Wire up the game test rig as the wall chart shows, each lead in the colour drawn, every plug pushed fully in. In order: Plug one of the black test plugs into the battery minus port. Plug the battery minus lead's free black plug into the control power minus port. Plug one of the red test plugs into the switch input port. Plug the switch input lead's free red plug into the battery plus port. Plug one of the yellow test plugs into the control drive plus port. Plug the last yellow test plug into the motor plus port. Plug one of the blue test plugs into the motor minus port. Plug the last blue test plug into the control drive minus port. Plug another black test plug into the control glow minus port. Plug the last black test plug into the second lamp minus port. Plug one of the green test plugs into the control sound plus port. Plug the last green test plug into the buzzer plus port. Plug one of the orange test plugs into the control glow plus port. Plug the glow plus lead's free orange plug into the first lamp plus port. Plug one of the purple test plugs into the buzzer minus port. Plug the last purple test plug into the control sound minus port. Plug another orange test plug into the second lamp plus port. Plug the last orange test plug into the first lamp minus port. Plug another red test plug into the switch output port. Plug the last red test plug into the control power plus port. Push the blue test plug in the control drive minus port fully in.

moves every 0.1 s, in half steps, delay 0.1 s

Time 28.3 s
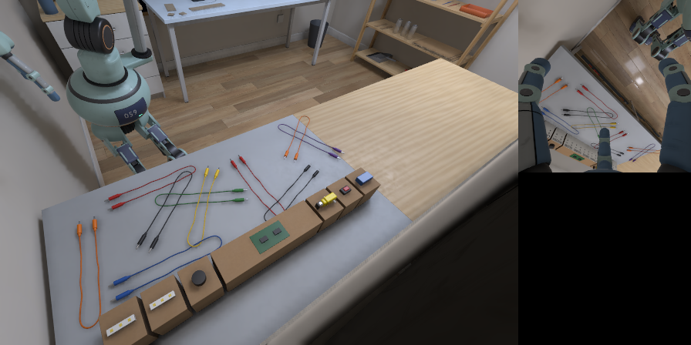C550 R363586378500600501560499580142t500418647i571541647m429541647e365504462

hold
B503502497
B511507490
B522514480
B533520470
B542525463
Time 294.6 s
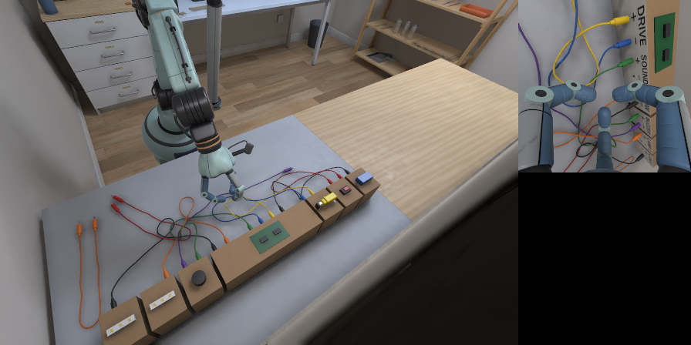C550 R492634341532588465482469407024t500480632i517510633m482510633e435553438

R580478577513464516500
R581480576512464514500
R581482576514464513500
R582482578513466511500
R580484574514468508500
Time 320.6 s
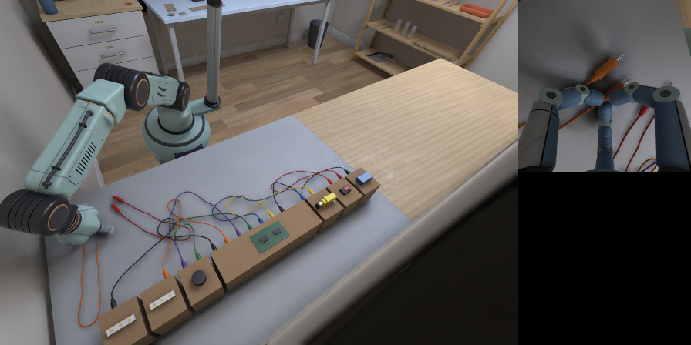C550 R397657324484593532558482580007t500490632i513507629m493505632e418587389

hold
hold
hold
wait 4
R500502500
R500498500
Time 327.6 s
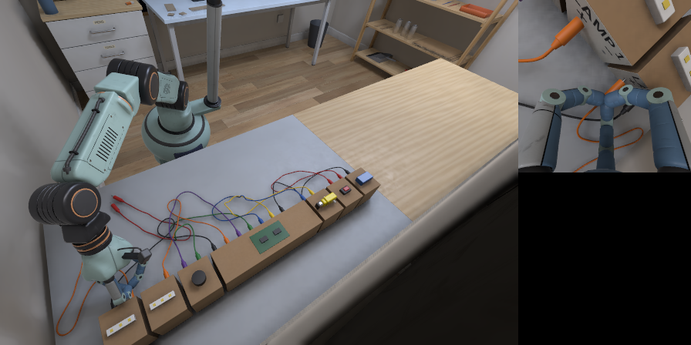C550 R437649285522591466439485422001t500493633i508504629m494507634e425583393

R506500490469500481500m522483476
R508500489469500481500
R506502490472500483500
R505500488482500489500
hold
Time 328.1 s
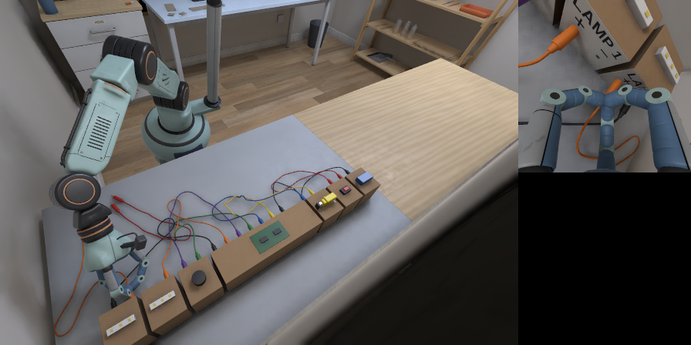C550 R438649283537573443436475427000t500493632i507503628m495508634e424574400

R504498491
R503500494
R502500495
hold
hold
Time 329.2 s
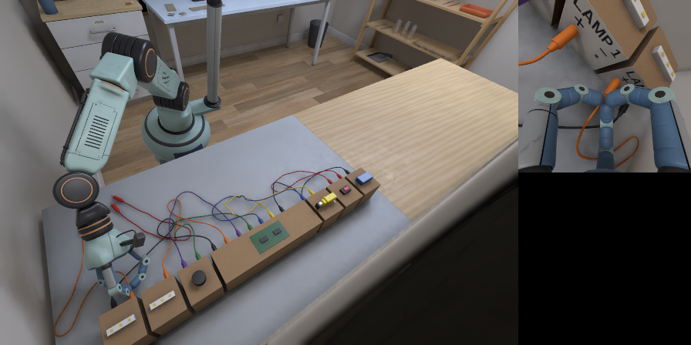C550 R437648284538572442436475428010t500486632i511506630m491507631e424573401

R479484528504506500500t500498499m491502501
R470470544512512498500m498500500
R456460561525530495500t500501499m502499500
R447458573537546496500m504499500
R441458579544558496500
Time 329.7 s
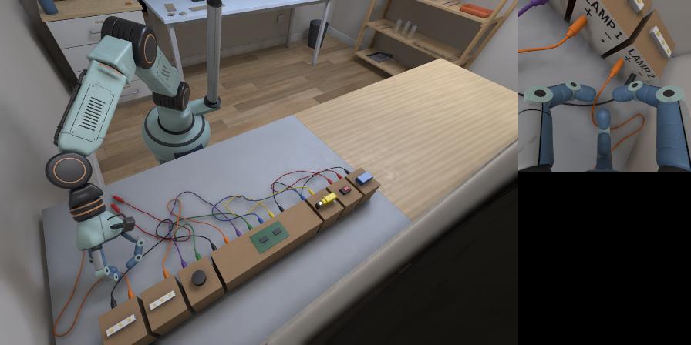C550 R430643294533576444427483434026t500479633i517510632m480511633e424566410

R441460579543564499500
R443464575540566503500
R443464575537570505500
R440466577533574509500
R440468577527572512500
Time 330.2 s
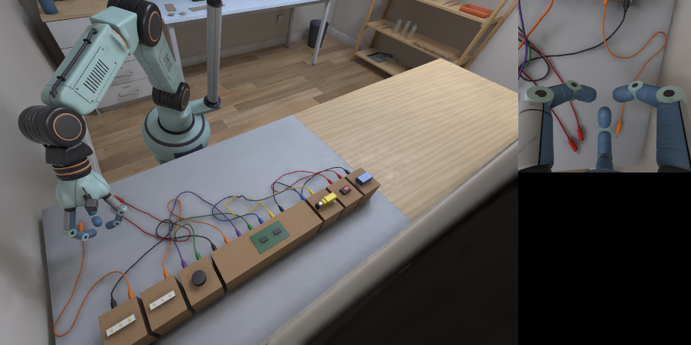C550 R414632315506593464402500483024t500480632i517510632m483510633e425558422

R442470573521564513500
R449474565514550513500
R460482552510534510500
R472490536506516506500
R485496518504506503500
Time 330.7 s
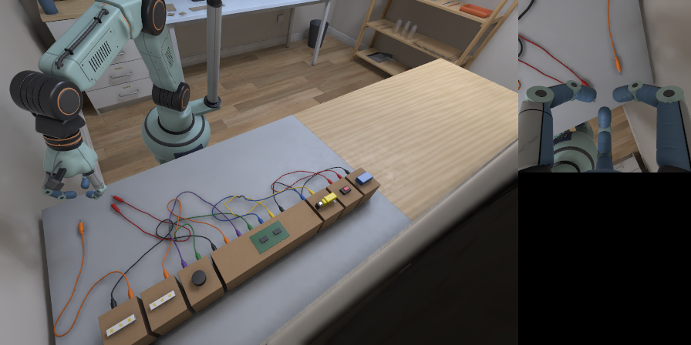C550 R399625334483597482406490532024t500480632i517510632m483510633e427554430

hold
hold
hold
R492504486500492500500
R486510471500480500500
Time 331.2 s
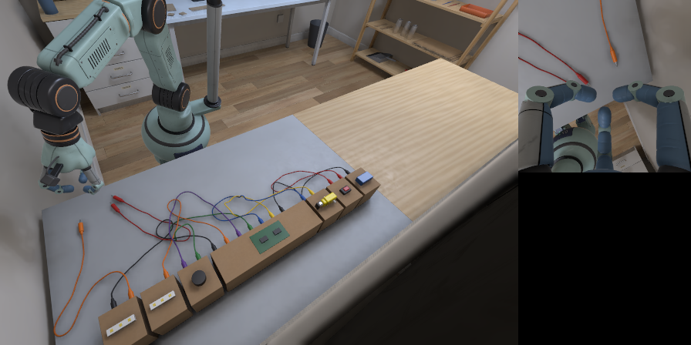C550 R398625336482597484407488534024t500480632i517510632m483510633e427554431

R482524464501460497500
R482538464503440496500
R482542469500432496500
R487542473496430497500
R488542475495430498500
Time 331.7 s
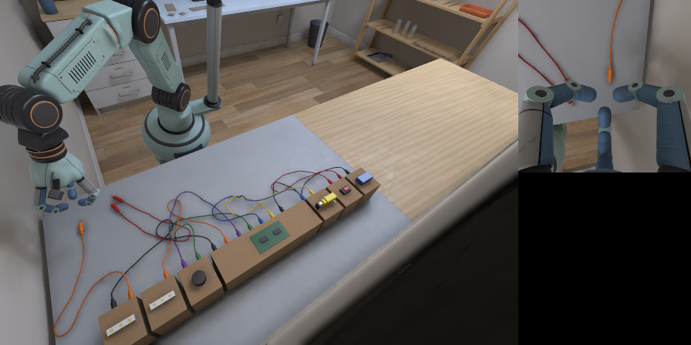C550 R394632327492598480401491494024t500480632i517510632m483510633e423557423

R489540476493432499500
R491542475488430500500
R491546475487430501500
R492544477488438502500
R495542480488448502500
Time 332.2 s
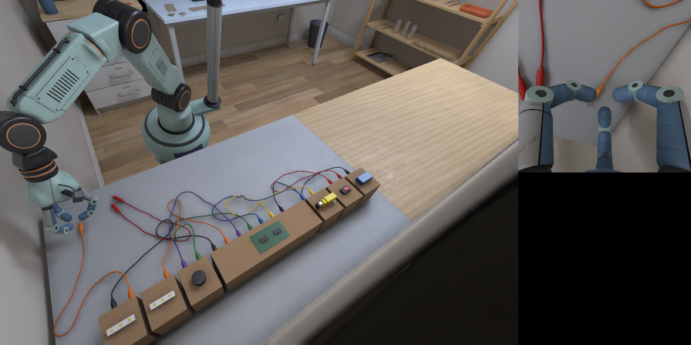C550 R391645320510595472429487431024t500480632i517510632m483510633e416562414

R498538485491466500500
R502534487496482500500
R503530489
R504526491
R503522494500500500500
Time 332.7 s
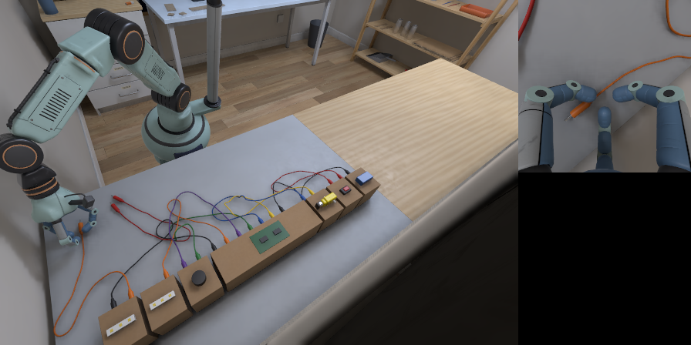C550 R391654316516594470446483418024t500480632i517510632m483510633e414565410

R503516494
R503510496
R502508499
Rt500500501
hold
Rm499500501
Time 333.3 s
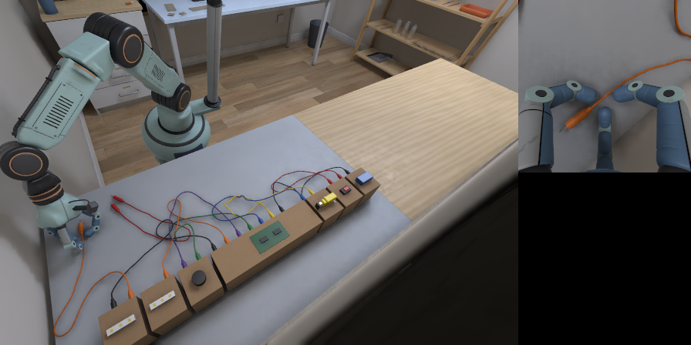C550 R392657315516594470446483418023t500481632i517510632m484510632e414567409

Rt500499502
Rt500503501i496498500m503497501
Rt500504501
R501506497i496497500m504497500
Rt500503501i496497500m504497500
Rt500503501i496497500
Rt500503501i496498500m503498501
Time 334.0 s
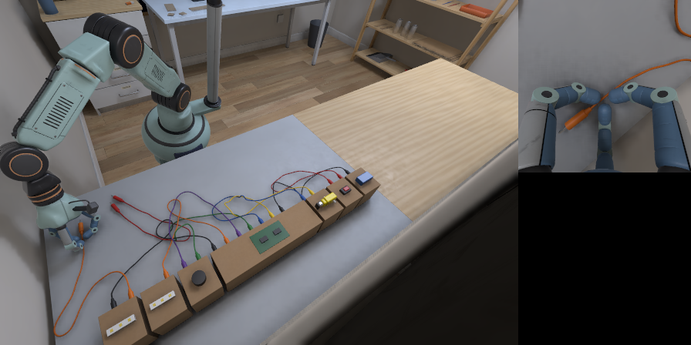C550 R392657315516594470446483418012t500486632i512507633m489507632e414567408

Rt500503501i495498500m504498501
Rt500504501i495498500m504498501
Rt500504501i496497500m504497500
Rt500504501i495497500m504497500
Rt500505500i495497499m504497500
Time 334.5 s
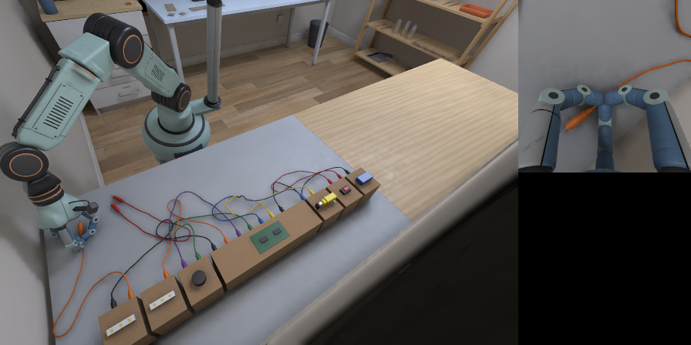C550 R392657315516594470446483418000t500492633i507504633m494505633e414567408

Rt500503500i494497499m505496500
Rt500502498i496498497m503497498
Rt500505496i493496494m506495495
Rt500506496i492496493m507495494
hold
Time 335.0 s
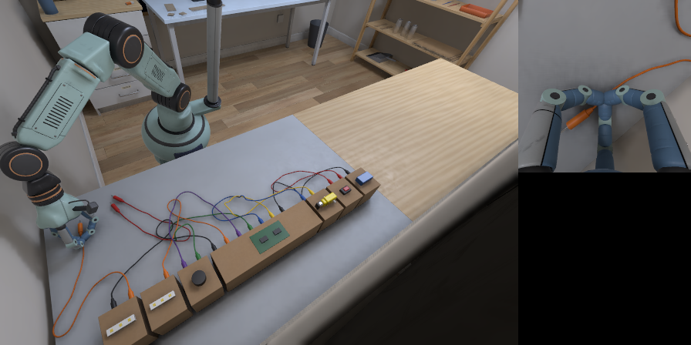C550 R392657315516594469446483418000t500493633i505502634m494504634e414567408

hold
hold
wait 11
R500502500
R504500503
R519500510
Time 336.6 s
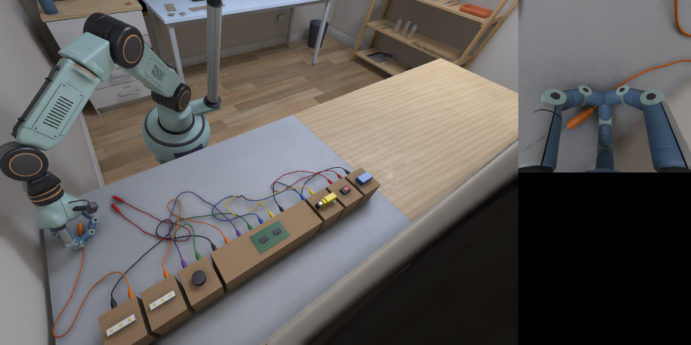C550 R392657315516594470446483418000t500493634i505503634m494504634e414566409

R537498521
R546498525
R542498522t500505497i494497496m505496496
R526500513t500504497i495497496
R509502504
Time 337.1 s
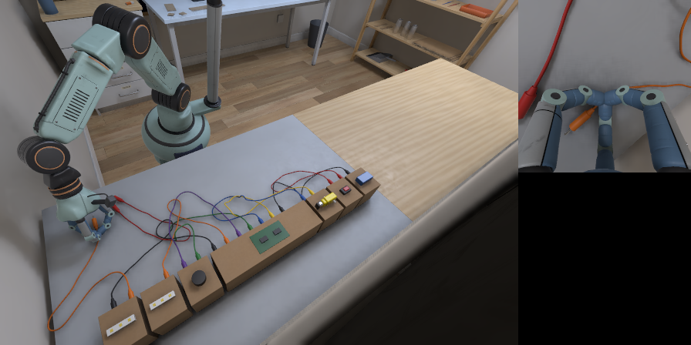C550 R402657320516594469446483418000t500493634i505503634m494505634e418563413

hold
hold
hold
hold
Rt500503498i496498497m504497497
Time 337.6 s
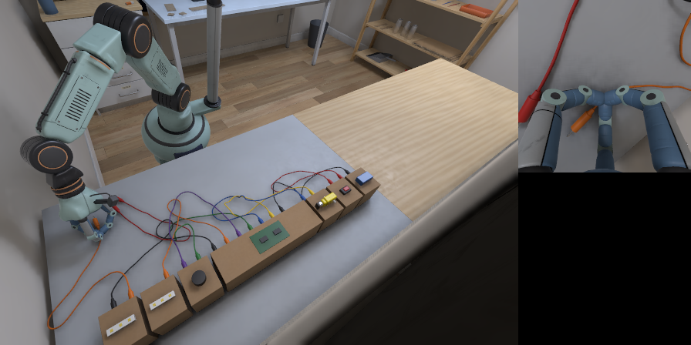C550 R402657320516594470446483418000t500493634i505503634m494505634e419563414

Rt500496499i503502498m497500498
Rt500489500i510506498m491504498
Rt500488500i511507499m489505499
Rt500490500
Rt500493500i505503500
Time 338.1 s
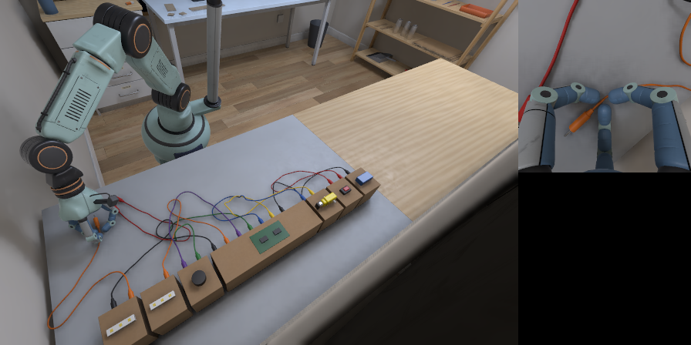C550 R402657320516594470446483418017t500483632i514508633m486508632e419563414

hold
Rt500496501
Rm498501501
hold
R500500500t500499502
Rm498501501
R500496500
R500490500t500500501m500501500
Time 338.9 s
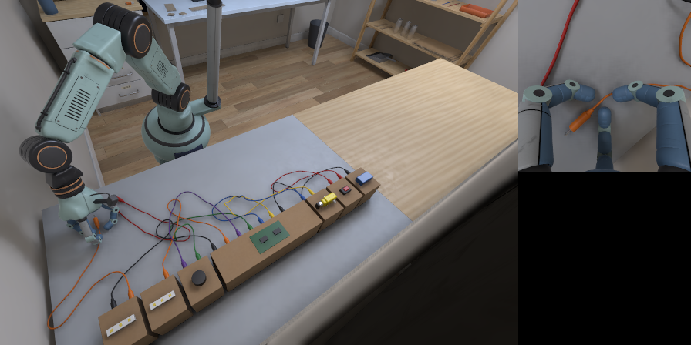C550 R402657320516594470446483418026t500478633i517510632m482510633e419562414

R497476504t500501500m501500500
R494458510t500502499
R491444517
R490438519
R493450516
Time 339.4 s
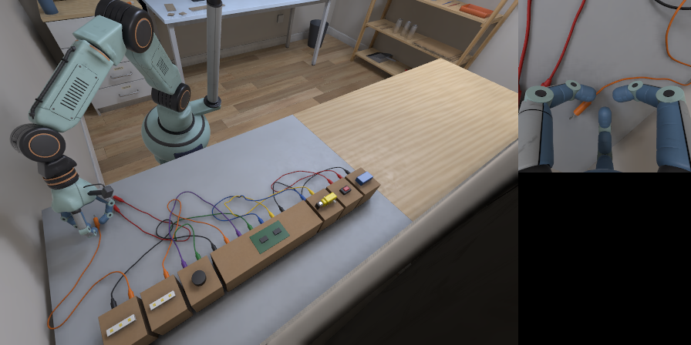C550 R401648322516594470445483418025t500480633i517510632m483510633e420560418

R495476507
hold
hold
hold
B500502500
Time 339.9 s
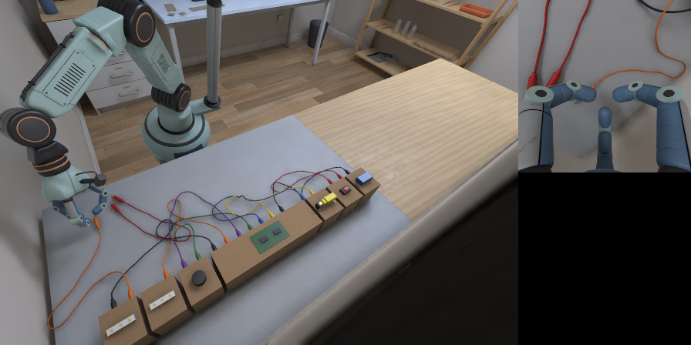C550 R400642324516594470445483418024t500480633i517510632m483510633e420558421

B503507501
R503500501 B506515502
B509522503
B511528503
B513530503
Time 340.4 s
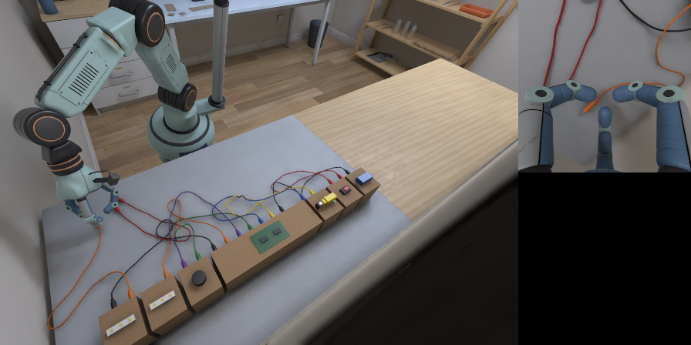C550 R408642326517594470446483418024t500480633i517510632m483510633e426558422

B513532503
B513530503
B511527503
B509521503
B506514502
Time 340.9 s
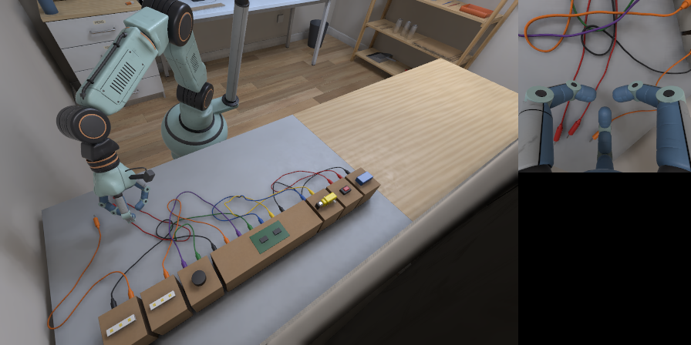C550 R427642329517594470447483417024t500480633i517510632m483510633e444558425

B502506501
hold
hold
hold
hold
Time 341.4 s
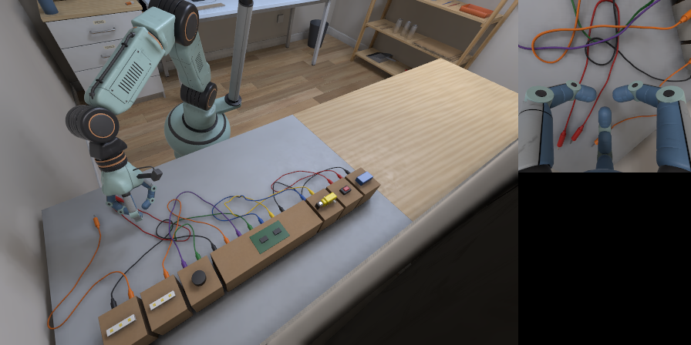C550 R430642329517594470447483417024t500480633i517510632m483510633e448558426

hold
R487488493504510500500
R474478490509526500500
R470482487515548498500
R469490485520566498500
R471498484521574500500
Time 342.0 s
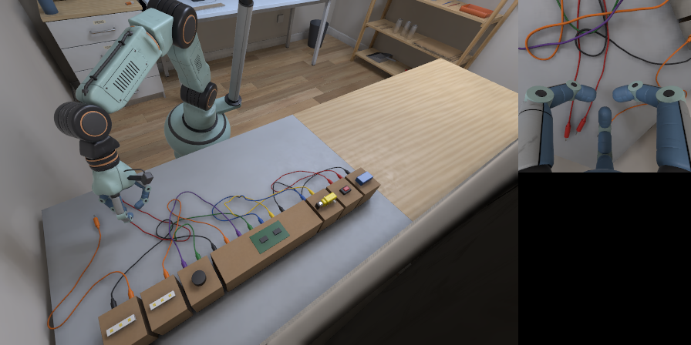C550 R425639327512596474431489428024t500480633i517510632m483510633e447560424

R474502487517578502500
R475502489515580506500
R475502489513580507500
R475504489509580509500
R477506488506578510500
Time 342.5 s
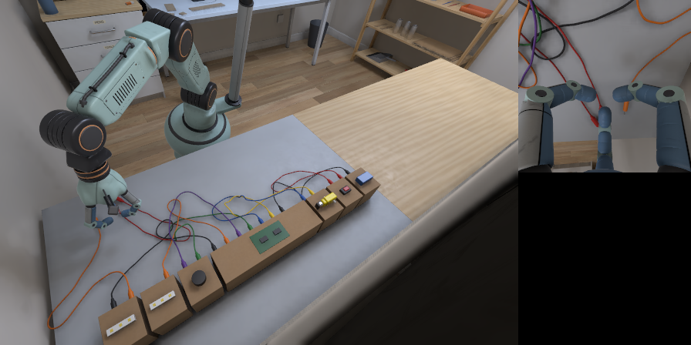C550 R417639324495599487401493491024t500480633i517510632m483510633e445565415

R478506489505578513500
R478508489502580515500
R475508489499580519500
R475508489496578521500
R475512489492576523500
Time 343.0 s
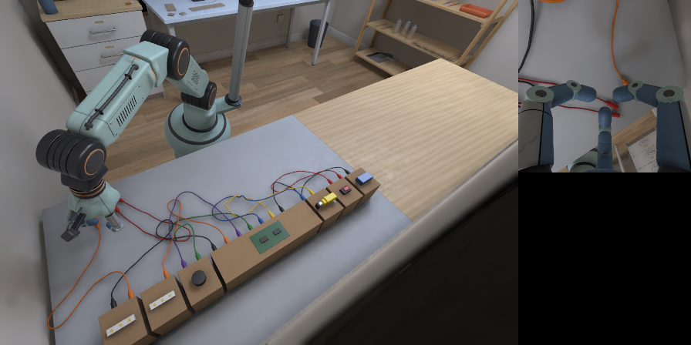C550 R410640322477597502422481560024t500480633i517510632m483510633e444574406

R474514490490576524500
R475514491490568524500
R477514492489556522500
R478516494493538516500
R479518496496522509500
